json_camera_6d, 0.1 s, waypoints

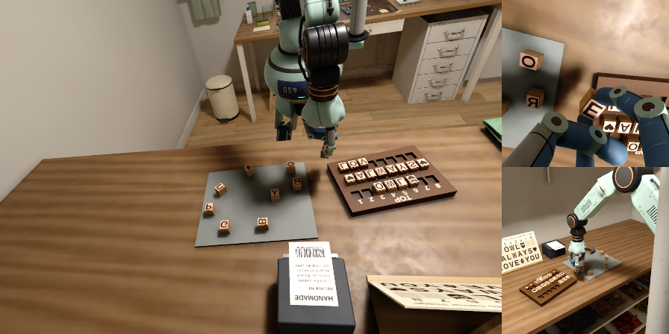R 182 -50 658, 17 70 69, 94 9 -33, 30, tips 0 28 102, 18 10 147, -17 9 147. Camera 1356, -17 -71 -68
{"arm": {"position": [0.182, -0.050, 0.658], "rotation": [0.289, -0.705, 0.648, 0.942, 0.087, -0.325], "gripper": 0.030, "thumb": [0.000, 0.028, 0.102], "index": [0.018, 0.010, 0.147], "middle": [-0.017, 0.009, 0.147]}}

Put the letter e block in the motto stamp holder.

{"arm": {"position": [0.260, -0.050, 0.644], "rotation": [-0.007, -0.695, 0.719, 0.985, -0.131, -0.116], "gripper": 0.015, "thumb": [0.000, 0.028, 0.102], "index": [0.007, 0.009, 0.143], "middle": [-0.006, 0.008, 0.143]}}
